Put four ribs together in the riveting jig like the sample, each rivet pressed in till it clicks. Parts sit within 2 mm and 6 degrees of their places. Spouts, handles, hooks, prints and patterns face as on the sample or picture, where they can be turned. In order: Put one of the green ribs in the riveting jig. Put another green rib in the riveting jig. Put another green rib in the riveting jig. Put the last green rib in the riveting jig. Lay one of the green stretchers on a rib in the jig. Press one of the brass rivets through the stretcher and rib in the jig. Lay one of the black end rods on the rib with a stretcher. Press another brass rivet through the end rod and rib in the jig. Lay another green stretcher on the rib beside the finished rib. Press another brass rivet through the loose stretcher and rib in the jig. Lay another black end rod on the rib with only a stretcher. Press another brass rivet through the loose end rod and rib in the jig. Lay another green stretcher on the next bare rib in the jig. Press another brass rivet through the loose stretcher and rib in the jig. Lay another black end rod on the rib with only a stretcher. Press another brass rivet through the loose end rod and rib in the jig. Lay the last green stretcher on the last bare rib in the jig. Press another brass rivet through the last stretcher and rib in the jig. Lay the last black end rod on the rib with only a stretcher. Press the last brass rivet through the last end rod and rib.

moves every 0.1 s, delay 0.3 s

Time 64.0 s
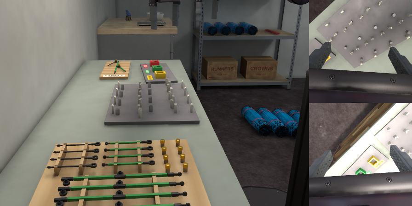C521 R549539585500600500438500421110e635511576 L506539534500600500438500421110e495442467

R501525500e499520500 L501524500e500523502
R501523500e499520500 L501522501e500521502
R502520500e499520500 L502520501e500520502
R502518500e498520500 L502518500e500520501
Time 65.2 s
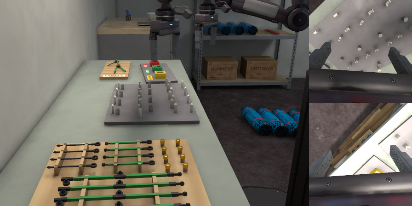C521 R549566585500600500438500421110e635537576 L506567534500600500438500421110e495469467

R501500500
hold
hold
hold
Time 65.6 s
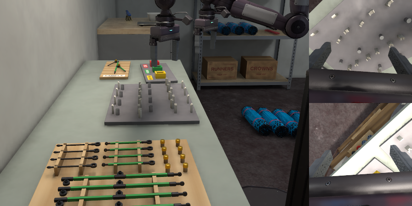C521 R549569585500600500438500421110e635542576 L506570534500600500438500421110e495473466

R503503501 L501502497500502500460
R505507503 L500506491500504500460
R510516507 L498513478500510500460
R515525512 L496518465500518500500
R521532516 L494517451500524500460
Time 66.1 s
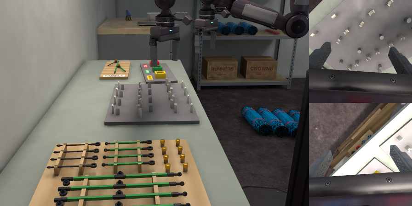C521 R549570586500600500438500421110e636542576 L506571533500600500437500423110e496473465

R524534519 L493512442500528501460
R525528520 L493506439500531501460
R525519521 L492502438500532500460
R523509520 L492500439500532500468
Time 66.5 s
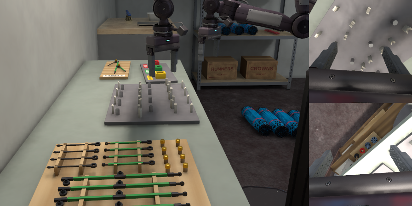C521 R556582591500600500438500421110e645541573 L503578515501600500417500445071e504473447

R521503517 L492499439500531500500
R515500513 L492499439500531500500e544491467
R510500508 L491499439500532500500e541493473
R505500504 L491499439500532500500e536491480
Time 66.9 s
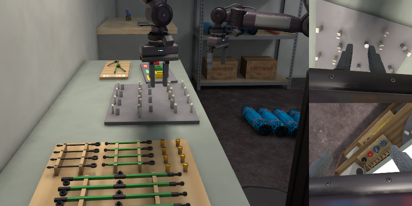C521 R566589600500600500438500421110e652540569 L500579487500600500401500489018e522468427

L492499438499532501500e531490485
L492499438499532501500e527491489
L492499439500531500500
R502499500 L492499439500531500500
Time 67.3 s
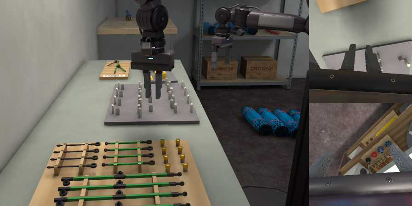C521 R570589603500600500438500422110e653540568 L495579460501600500407501536018e539464417

L492499439500532501500
L492499439500532500500e501494500
L492500439499531500500
L492502442500530501500
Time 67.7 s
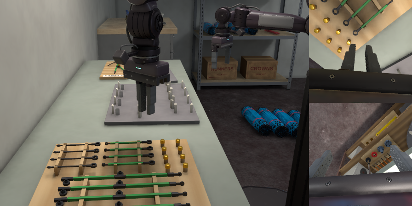C521 R570589603500600500438500421110e653540568 L492579432500600500434500575018e545459415

L493505447500527501500
L495514461499520500500
L497523474499514500500
L499527488500507501500
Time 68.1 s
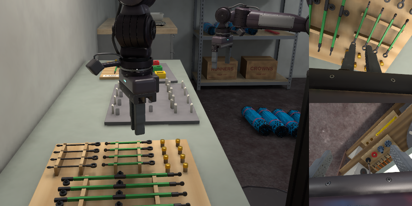C521 R570589603500600500438500421110e653540568 L488580406500600500474500597018e541458416

L501525496500502501500
L501516500
L501508501
L502503500499500500500
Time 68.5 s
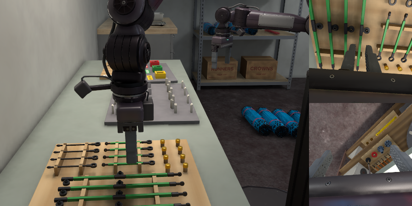C521 R570589603500600500438500421110e653540568 L486590396500600500491500600018e531464420

hold
hold
hold
hold
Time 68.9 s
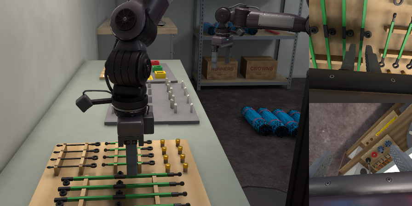C521 R570589603500600500438500421110e653540568 L486594396500600500492500600018e529465421

L502498501
R502499501
L502498501
hold
R501500500
hold
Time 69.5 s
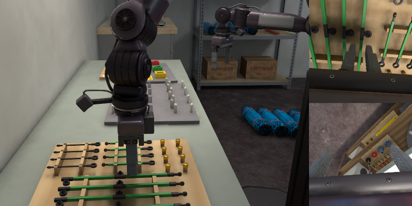C521 R570589603500600500438500421110e653540568 L487594396500600499492501600018e530465421

L501500500
L502503500
L502506501
L501509501e488503506
L501509501501500501500e488505508
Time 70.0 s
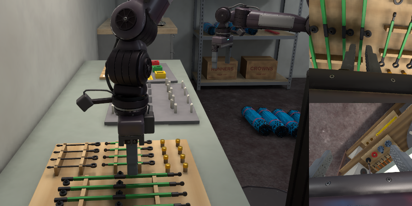C521 R570589603500600500438500421110e653540568 L487594396500600499492501600018e529465422

L502506500e492504505
L501502500
hold
hold
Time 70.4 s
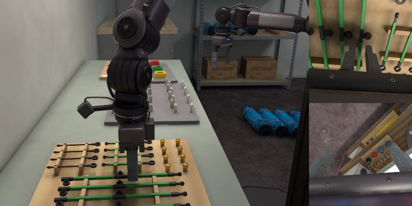C521 R570589603500600500438500421110e653540568 L487598396500600500492500600018e525467424

L502498500500500500482
hold
hold
hold
hold
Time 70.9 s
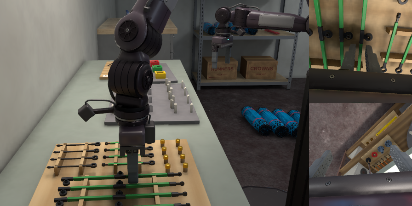C521 R570589603500600500438500421110e653540568 L487599396500600501492499600018e525467424

hold
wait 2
L501494500
L501488501
Re500501501 L501482501e508488495
